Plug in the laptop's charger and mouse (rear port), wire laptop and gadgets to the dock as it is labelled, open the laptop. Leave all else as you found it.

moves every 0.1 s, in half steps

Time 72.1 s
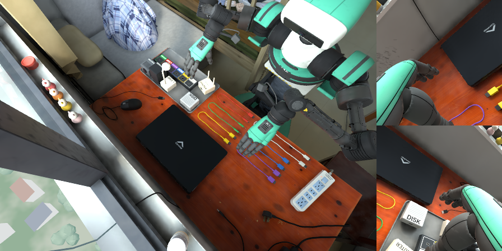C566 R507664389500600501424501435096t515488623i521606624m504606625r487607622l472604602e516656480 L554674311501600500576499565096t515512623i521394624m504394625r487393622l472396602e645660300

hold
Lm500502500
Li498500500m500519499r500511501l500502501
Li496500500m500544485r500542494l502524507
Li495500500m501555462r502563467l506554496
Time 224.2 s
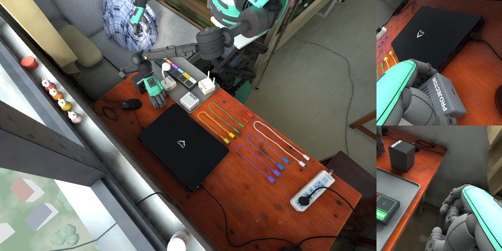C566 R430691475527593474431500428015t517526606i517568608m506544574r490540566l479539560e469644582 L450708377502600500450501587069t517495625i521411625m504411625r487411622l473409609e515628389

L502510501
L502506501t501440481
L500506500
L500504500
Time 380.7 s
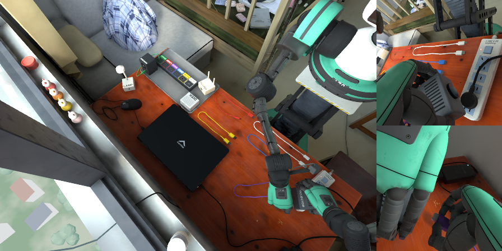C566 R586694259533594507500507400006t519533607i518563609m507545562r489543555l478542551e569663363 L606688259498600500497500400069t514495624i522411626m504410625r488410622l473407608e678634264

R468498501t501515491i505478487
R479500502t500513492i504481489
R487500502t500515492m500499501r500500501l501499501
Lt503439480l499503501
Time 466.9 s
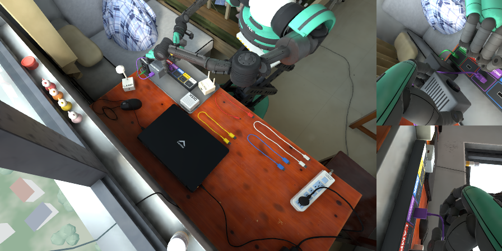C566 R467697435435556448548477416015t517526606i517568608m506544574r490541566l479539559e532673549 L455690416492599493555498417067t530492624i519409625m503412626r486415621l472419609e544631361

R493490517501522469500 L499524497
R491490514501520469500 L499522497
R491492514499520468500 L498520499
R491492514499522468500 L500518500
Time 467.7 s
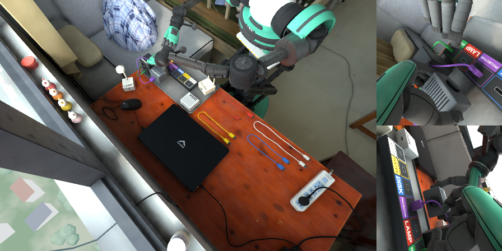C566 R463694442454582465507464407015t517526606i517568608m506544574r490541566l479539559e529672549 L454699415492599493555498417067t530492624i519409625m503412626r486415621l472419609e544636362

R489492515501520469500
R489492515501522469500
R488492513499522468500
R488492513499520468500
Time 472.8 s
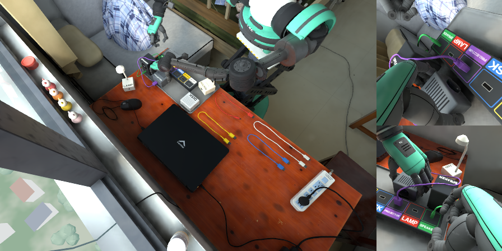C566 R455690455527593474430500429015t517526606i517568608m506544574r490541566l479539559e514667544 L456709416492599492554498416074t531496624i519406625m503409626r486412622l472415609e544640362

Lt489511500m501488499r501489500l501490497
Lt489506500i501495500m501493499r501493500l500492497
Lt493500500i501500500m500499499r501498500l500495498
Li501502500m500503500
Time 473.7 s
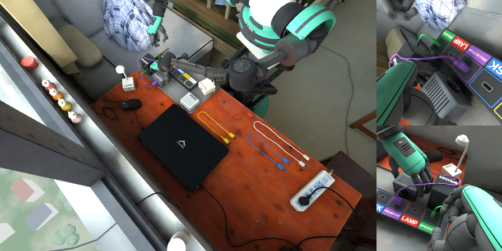C566 R455691455527593474430500429015t517526606i517568608m506544574r490541566l479539559e514667544 L456709416492599492554498416087t516504624i521402625m504402625r487402622l472402606e544640362

R499498504500504500500 L502478501t499503500i500497500m500498500r500497500l500498499
R496496507500508500500 L504454501i500497500
R497494510500508500500 L503422499500498500500
R496494511500510500500 L503406497500494500500e505446485
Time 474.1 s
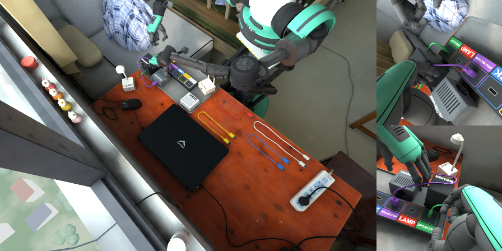C566 R454690456526593473427500432015t517526606i517568608m506544574r490541566l479539559e515667545 L457697416492599492555498416092t515507624i521399625m504400625r487399622l472400605e544636361

R494494513500512500500 L507416490500482500500e511440478
R493492515500514500500 L512442483502470501500e520448471
R493492515500514500500 L513466479504464501500e522454471
R491492514500514500500 L513478479504462501500
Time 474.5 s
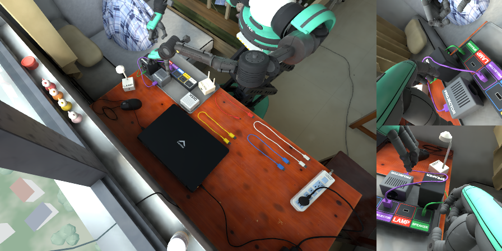C566 R452688459523593470420500440015t517526606i517568608m506544574r490541566l479539559e517668546 L459686412493599492571499430092t515507624i521399625m504400625r487399622l472400605e548625355

R491492516500516500500 L513488479502462501500
R493492517500516500500 L511492478502462501500
R493492517500516500500 L513494479501462503500
R493492517500514500500 L513496479501462503500
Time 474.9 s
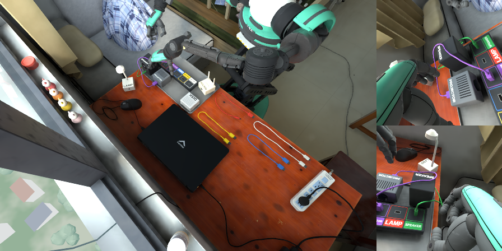C566 R451687462520593468414500449015t517526606i517568608m506544574r490541566l479539559e519668547 L461685408494599491586501449092t515507624i521399625m504400625r487399622l472400605e552617352

R493492517500514500500 L513498479502462501500e511466499
R493494517500516500500 L511498478504462501500
R491492516500516500500 L510498480502462501500
R491492514502516501500 L513498479502462501500
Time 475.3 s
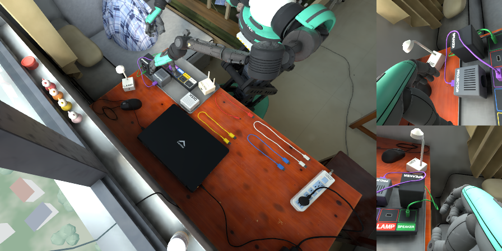C566 R448685466515592465408500460015t517526606i517568608m506544574r490541566l479539559e521669547 L464684403496600491598502478092t515507624i521399625m504400625r487399622l472400605e554611352

R493492515502514501500 L512498481502462501500
R493494515500514500500 L513498479501462503500
R494494513500512500500 L513498479501462503500e501486504
R495496509500508500500 L513498479502462501500e500488506
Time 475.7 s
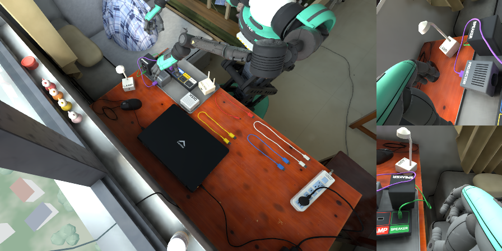C566 R447684469512593464405500469015t517526606i517568608m506544574r490541566l479539559e523670548 L467684398497600491600503506092t515507624i521399625m504400625r487399622l472400605e555609352

R498496508500508500500 L512498481504462501500e501490504
R498496508500508500500 L512500481502462501500e498494506
L513498479501462503500e498494506
L513500479502462501500e495494509
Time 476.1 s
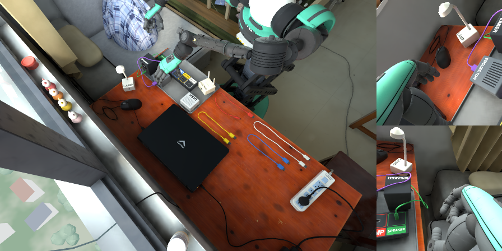C566 R446684470511593464404500472015t517526606i517568608m506544574r490541566l479539559e523670548 L470684394498600492594504533092t515507624i521399625m504400625r487399622l472400605e554607353

L513498479502464501500
R500500500 L513498479502464501500
L515502479502462501500
L513498479502462501500
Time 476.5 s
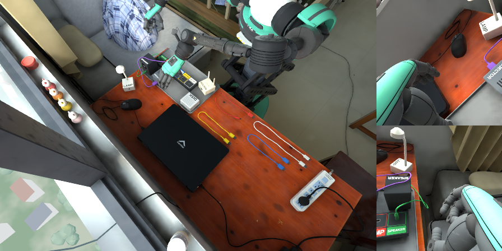C566 R446684470511593464404500472015t517526606i517568608m506544574r490541566l479539559e523670548 L472684390500600494584504555092t515507624i521399625m504400625r487399622l472400605e554607354

L513498479502462501500
L513500479502462501500e495496509
L513500479501464503500e495496509
L513498479501464503500e496498507
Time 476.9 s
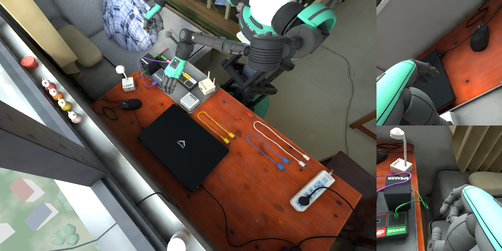C566 R446684470511593464404500472015t517526606i517568608m506544574r490541566l479539559e523669548 L475684385500600495563504578092t515507624i521399625m504400625r487399622l472400605e553606355

L513500479502462501500e493502508
L513498479502462501500
L513498479502464501500
L513498479502462501500
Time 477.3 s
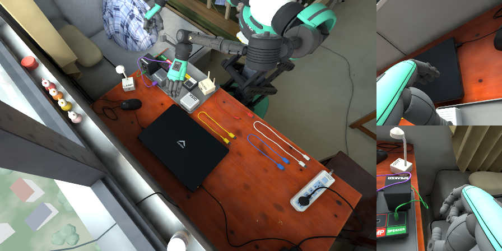C566 R446684470511593464404500472015t517526606i517568608m506544574r490541566l479539559e523669548 L478684381501600497539503592092t515507624i521399625m504400625r487399622l472400605e552607356

L513498479502462501500
L513498479502462501500
L513500479502464501500
L513500479502464501500e494502506
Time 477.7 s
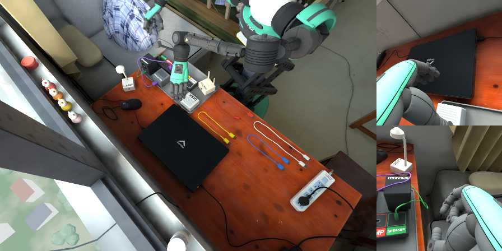C566 R446684470511593464404500472015t517526606i517568608m506544574r490541566l479539559e523669548 L481684376501600498512502599092t515507624i521399625m504400625r487399622l472400605e550609357

L513498479502462501500
L513498479501462503500
L513498477501462503500
L513500479502464501500
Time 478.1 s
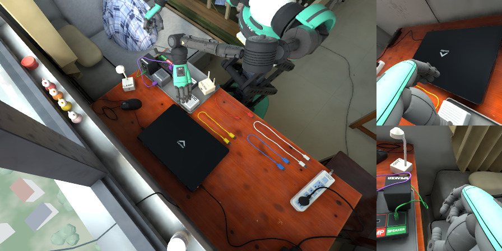C566 R446684470511593464404500472015t517526606i517568608m506544574r490541566l479539559e523670548 L483683372500600499488501599092t515507624i521399625m504400625r487399622l472400605e550610357

L512498483502470501500
L508500488502480501500
L504500493500490500500
L501500498500496500500
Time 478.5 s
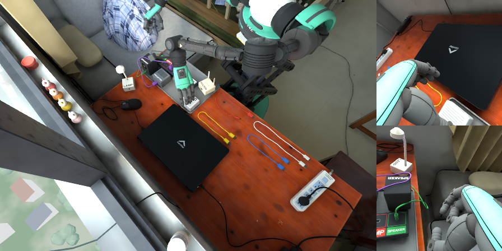C566 R446684470511593464404500472015t517526606i517568608m506544574r490541566l479539559e523670548 L485683370500600500472500596092t515507624i521399625m504400625r487399622l472400605e550612357

hold
hold
hold
B500495505
B500487515
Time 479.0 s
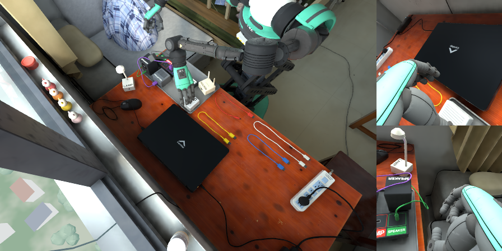C566 R446684469511593464404500472015t517526606i517568608m506544574r490541566l479539559e522670548 L485683370499600500471500596092t515507624i521399625m504400625r487399622l472400605e550612357

L499498502 B500476526
B501467536
B501459545
B501453552
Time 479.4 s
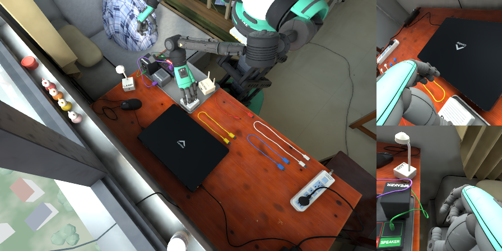C566 R438684466514593465407500463015t517526606i517568608m506544574r490541566l479539559e506670551 L487683370499600500462500592092t515507624i521399625m504400625r487399622l472400605e552612364

B502449557
B503446561
B503444563
B502444562
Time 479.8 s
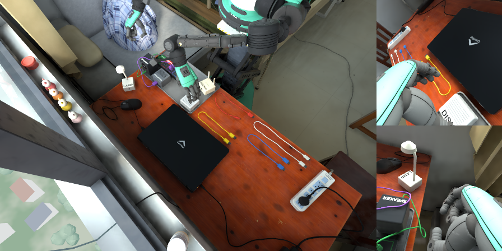C566 R423684456521593469417500445015t517526606i517568608m506544574r490541566l479539559e477670553 L490683372499600500444500583092t515507624i521399625m504400625r487399622l472400605e556612377

B502447559
B502451555
B502457549
B501464541
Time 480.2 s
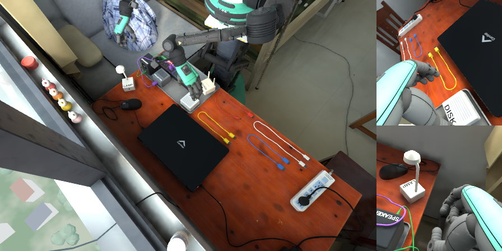C566 R414684448525593472425500434015t517526606i517568608m506544574r490541566l479539559e450670551 L492683374500600500433500574092t515507624i521399625m504400625r487399622l472400605e556612389

B500472531
B500481520
B500491510
hold
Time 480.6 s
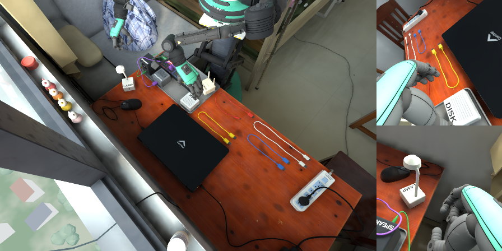C566 R410684443527593474430500429015t517526606i517568608m506544574r490541566l479539559e439670548 L492683375500600500428500570092t515507624i521399625m504400625r487399622l472400605e556612395

hold
hold
hold
hold
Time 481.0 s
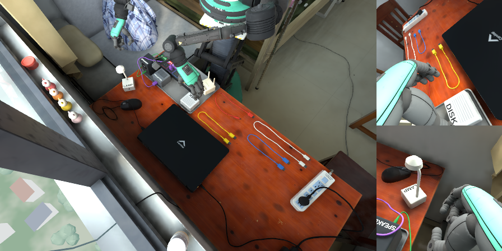C566 R410684443527593474430500429015t517526606i517568608m506544574r490541566l479539559e440670548 L493683374500600500428500570092t515507624i521399625m504400625r487399622l472400605e556612394

R494522505 L496540501
R494540506 L496576501
R494534505 L496562501501500498500
R497512501 L498522499
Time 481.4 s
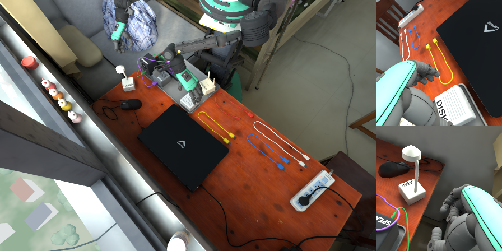C566 R409690444527593474430500429015t517526606i517568608m506544574r490541566l479539559e442672549 L492694374500600500428500570092t515507624i521399625m504400625r487399622l472400605e553618394

hold
hold
hold
hold
hold
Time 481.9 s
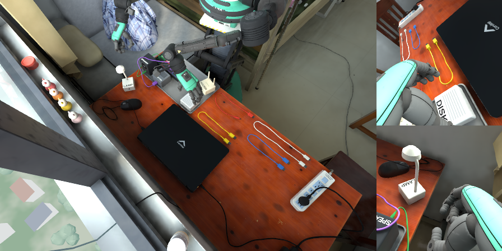C566 R409690444527593474430500429015t517526606i517568608m506544574r490541566l479539559e442672549 L492694374500600500428500570092t515507624i521399625m504400625r487399622l472400605e553618394

R501498498 L501498498
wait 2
R500500500
hold
L499508504
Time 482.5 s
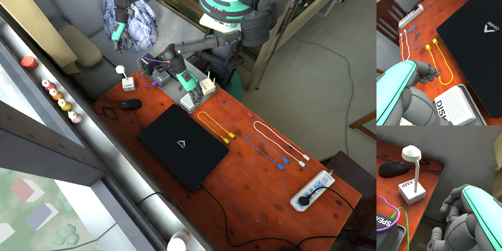C566 R409690443527593474430500429015t517526606i517568608m506544574r490541566l479539559e442672549 L492694374500600500428500570092t515507624i521399625m504400625r487399622l472400605e553618394

L495520509
L493536510
L494548506e484522505
L497550503e488522505
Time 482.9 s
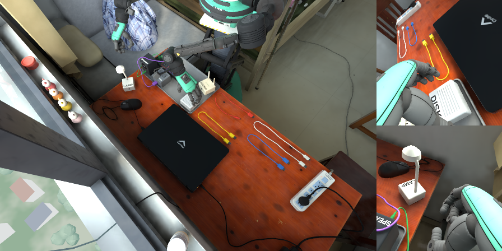C566 R409690443527593474430500429015t517526606i517568608m506544574r490541566l479539559e442672549 L491701376501600500428500570092t515507624i521399625m504400625r487399622l472400605e551621395

L499542502e491520503
L500530500
L501520498
L500512500
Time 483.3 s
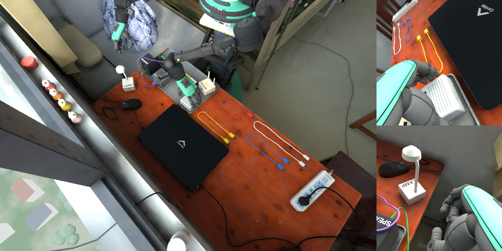C566 R409690443527593474430500429015t517526606i517568608m506544574r490541566l479539559e442672549 L491708376500600500428500570092t515507624i521399625m504400625r487399622l472400605e549625395

L500508500500502500500
hold
hold
hold
Lt500494500i500506500m500506500r500504500l500504502
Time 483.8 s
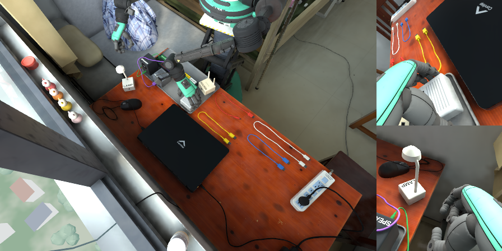C566 R409690443527593474430500429015t517526606i517568608m506544574r490541566l479539559e442672549 L491709376500600500429500570092t515507624i521400625m504400625r487399622l472400605e549626395

hold
Lt500494500i500506500m500505500r500504500l500504502
Lt500494500i500499500m500499500r500504500l500504502
Lt500494500r500504500l500504502
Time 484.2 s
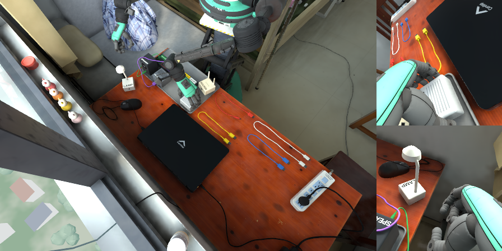C566 R409690443527593474430500429015t517526606i517568608m506544574r490541566l479539559e442672549 L491709376500600500429500570079t515499624i521404625m504404625r487405622l472406607e549626395

Lt500494500r500505500l500504502
Lt500494500r500499500l500505502
Lt500494500r500499500l500505501
Lt500499500i500502500m500501500r500500499l500501500
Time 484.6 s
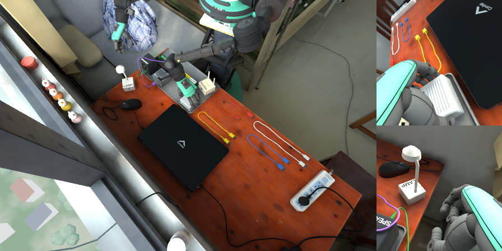C566 R409690443527593474430500429015t517526606i517568608m506544574r490541566l479539559e442672549 L491709376500600500429500570076t515494624i521403625m504403625r487405622l472411609e549626395

Lt501477498i500514501m500507500r500503500l500497499
L502500501t503455490i499526501m500514500r500507501
Lt506441479i499534498m501518499r500510501
hold
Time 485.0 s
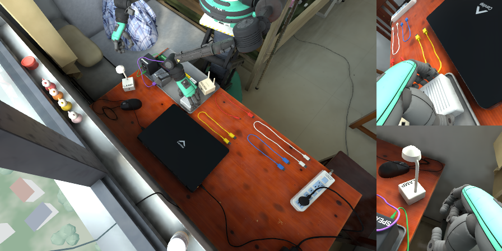C566 R409690443527593474430500429015t517526606i517568608m506544574r490541566l479539559e442672549 L491709376500600500429500570069t516490624i520406625m504405625r487405622l472408608e549625395

Lt505442477i500537496m501521498l500503501
Li500538496
hold
Lt504442476
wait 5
R510496495500498500500t500497500i500503500 L500474500
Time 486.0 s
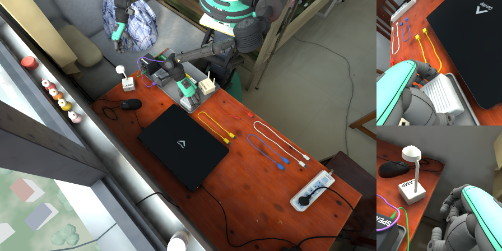C566 R409690443527593474430500429015t517526606i517568608m506544574r490541566l479539559e442672549 L491709376500600500429500570069t517489625i521406625m504405625r487405622l472411609e549625395

R520494489500494500500 L500444500
R524492489500490500500 L500412500t503442476r501510500
R527492487500490500500 L501396503499500502500e519442500
R532490485500488500500t500499500 L501402503496510507500e526440498
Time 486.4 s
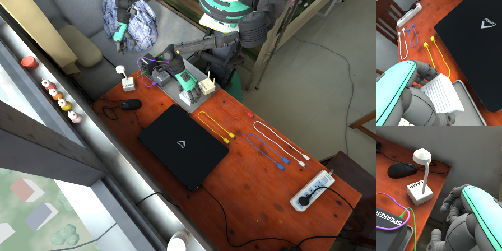C566 R414688441528593475434500425019t517524606i517571608m506544575r490541566l479539559e440671548 L491693376500600500429500570069t516490625i521406625m504405625r487406622l472411609e553617395

R537490482500486500500 L499422502495520511500e540448494
R539490481500486500500 L500450500493528515500e545464489
R542488480500486500500 L500470500492530519500e550474486
R542490480500484500500 L502486501490532518500e552480487
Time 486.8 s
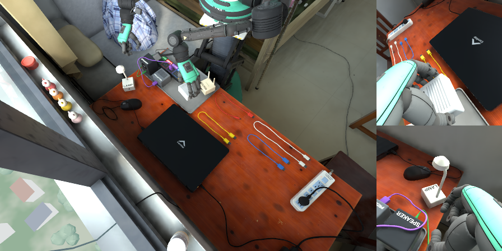C566 R421687438530593478441500420020t517523606i517571608m506544575r490541566l479539559e438669546 L490682376491599496441497580069t516490625i521406625m504405625r487406622l472411609e562609393

R543494478500484500500 L502494501490532518500e548488488
R543496478498484499500 L500498500490532518500t502442476r501510500
R542496480498484499500 L500500500492532519500
R542496480500484500500 L500502500490532518500
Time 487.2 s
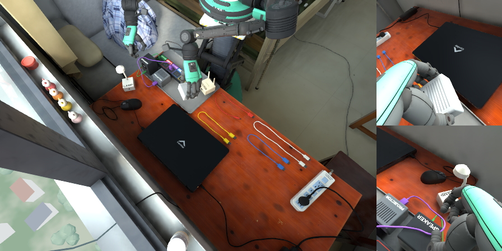C566 R431685433533593482452500412020t517523606i517571608m506544575r490541566l479539559e435668544 L490681376474596493464497593069t514490625i521406625m504405625r488405621l472411609e572607390

R543496478500486500500 L502502501490532518500
R543498478500486500500 L502502501489532515500e546500493
R542500480500484500500 L501500498490534513500
R542500480500484500500 L499500497488534513500
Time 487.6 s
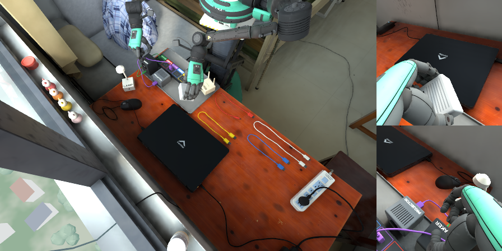C566 R440685429535593486462500408020t517523606i517571608m506544575r490541566l479539559e432667539 L489682376461592494488501599069t514490624i521406626m504405625r488405621l472411609e582608389

R543500478498484499500 L501502498488534513500
R543500478498484499500 L500504500488534511500
R542500480500484500500 L500502500486534510500e542506499
R540504479500486500500 L500502500487534508500
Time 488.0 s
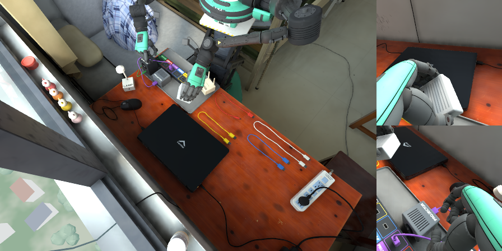C566 R450685424536593490473500404020t517523606i517571608m506544575r490541566l479539559e431668533 L489683376452588497513511599069t513490624i521406626m504405625r488405621l472411609e591610388

R540508479500486500500 L501500498485534508500
R540512479500484500500 L501502498486532506500
R540514479500486500500 L499502497486532506500t506442476i499536496
R539518481499486497500e502512482 L498502499484534505500e536530499
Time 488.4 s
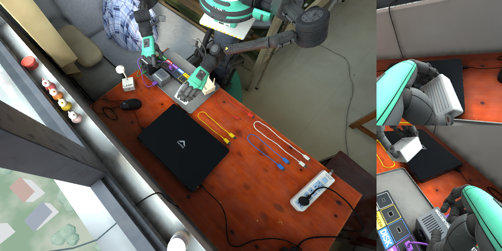C566 R458688420537593494484500401020t517523606i517571608m506544575r490541566l479539559e432672526 L488683376448585500535522591069t513490624i521406625m504405625r488405621l472411609e599613388

R537522482498486499500e510520476 L500502500484534505500
R534526483500488500500 L500500500484534505500
R534528483500488500500 L498500499482534503500
R532528485500488500500 L498500499482534503500
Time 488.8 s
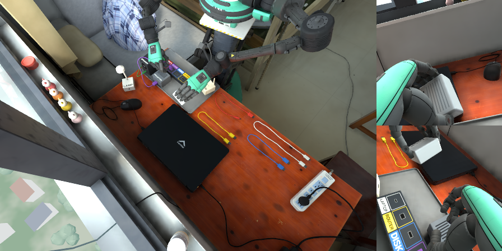C566 R465692417538593497492500400020t517523606i517571608m506544575r490541566l479539559e434676521 L487684376445584503554532578069t514490624i521406625m504406625r488405621l472411609e605618388

R530526484500490500500 L498502499485534502500
R525522487500492500500 L498502499485534502500
R519518491500492500500 L499500497483534501500
R517516493500494500500 L498500499483534501500
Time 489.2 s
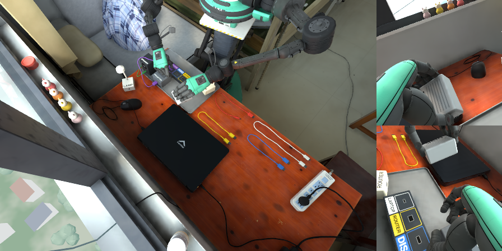C566 R471698414538593500500500400020t517523606i517571608m506544575r490541566l479539559e436679517 L487685376446584507572542555069t514490624i521406625m504406625r488405621l472411609e608621389

R515512492498494499500 L496500499483532501500
R509508497 L496500499484532499500
L496498499484534499500t506441477i500536496
L497500501482534497500
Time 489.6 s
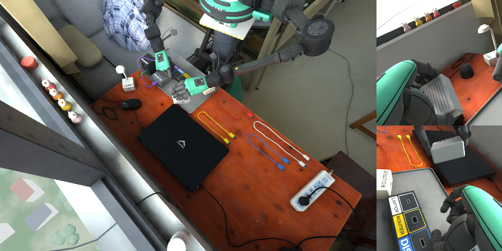C566 R473700413538593501503500400020t517523606i517571608m506544575r490541566l479539559e437680516 L486685376448585510583547530069t514490624i521407625m504406625r488405621l472411609e608624388

R500498500 L497500501482532497500
L496498501482532497500
L496500501484534497500e485512495
L496500501485534495500
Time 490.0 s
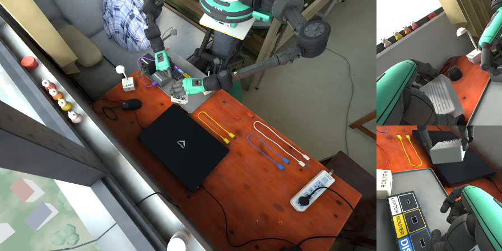C566 R473700413538593501503500400020t517523606i517571608m506544575r490541566l479539559e437680516 L485685376453587512588547502069t515491625i521407625m504406625r488406621l472411609e605625387

L496500499485534493500
L496498501483534493500
L496500501483534493500
L496498501485534493500
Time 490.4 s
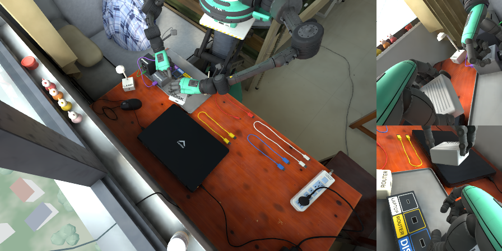C566 R473700413538593501503500400020t517523606i517571608m506544575r490541566l479539559e437680516 L485686376461591512588541475069t515491625i521407625m504406625r488406621l472411609e598625386

L496498501488534492500t506440476
L495500503488532492500
L493500502486532491500
L493500502487534490500
